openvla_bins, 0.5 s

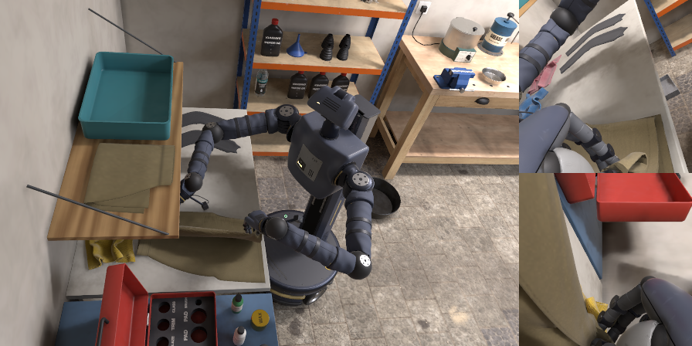R -405 195 1567, -76 49 43, -14 52 -84, 1, tips 17 41 123, 22 57 125, 4 57 125, -13 51 122, -28 53 109. L -8 214 1545, -17 60 78, 42 76 -50, 0, tips 14 -37 124, 21 -51 126, 8 -51 125, -13 -49 122, -28 -49 109. Base. Camera 2204, 13 -67 -73

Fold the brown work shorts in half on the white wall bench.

128 154 126 130 145 112 0 128 128 128 128 128 128 128 128 128 128 128 128 128 128 128 127 181 132 135 129 134 1 128 128 128 128 128 128 128 128 128 128 128 128 128 128 128 128 128 128
